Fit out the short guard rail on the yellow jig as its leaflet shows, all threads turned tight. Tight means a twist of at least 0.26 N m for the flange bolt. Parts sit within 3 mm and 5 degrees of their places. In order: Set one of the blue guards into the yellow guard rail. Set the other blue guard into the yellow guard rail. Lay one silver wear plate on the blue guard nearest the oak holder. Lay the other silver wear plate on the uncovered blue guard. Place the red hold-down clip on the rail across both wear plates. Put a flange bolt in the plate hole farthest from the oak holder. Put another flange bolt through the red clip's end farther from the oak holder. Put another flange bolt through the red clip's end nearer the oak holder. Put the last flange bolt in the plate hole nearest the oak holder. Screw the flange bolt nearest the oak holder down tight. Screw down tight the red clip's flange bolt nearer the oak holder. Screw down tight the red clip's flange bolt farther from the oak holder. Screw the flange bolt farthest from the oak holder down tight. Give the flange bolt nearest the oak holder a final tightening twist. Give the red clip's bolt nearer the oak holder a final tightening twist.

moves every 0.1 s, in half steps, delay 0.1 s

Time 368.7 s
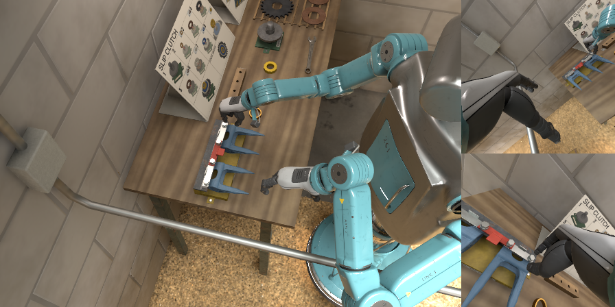C562 R487824457498600500406498534013t515528625i514569629m506544574e571802475 L523754359500600500597500474096t515512623i521394624m504393625e558746292

R577482581501480497500
R573482578501480497500
R569482573500480496500
R560484564500482496500
R549488552499486498500
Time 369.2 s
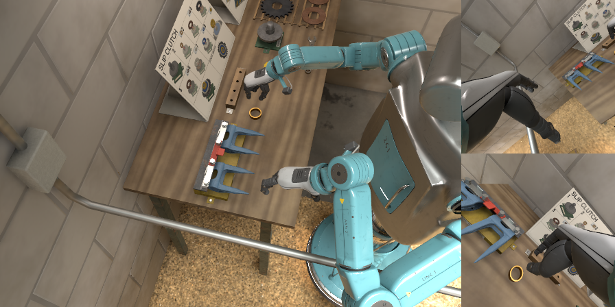C562 R507818478499600500401499515013t515528625i514569629m506544574e594796497 L524754359500600500597500474096t515512623i521394624m504393625e558746292

R535492536500492500500
R522496523502494499500
R511498513
hold
R501500502
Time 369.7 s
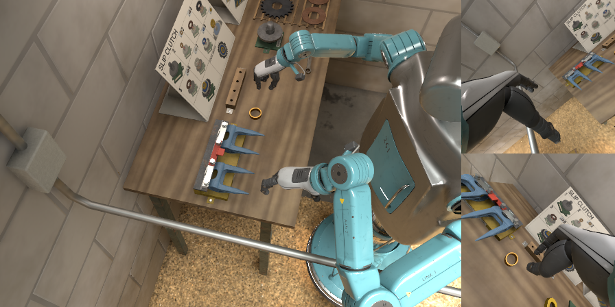C562 R514817485500600500400499508013t515528625i514569629m506544574e605792502 L523754359500600500597500474096t515512623i521394624m504393625e558746292

hold
hold
hold
hold
hold
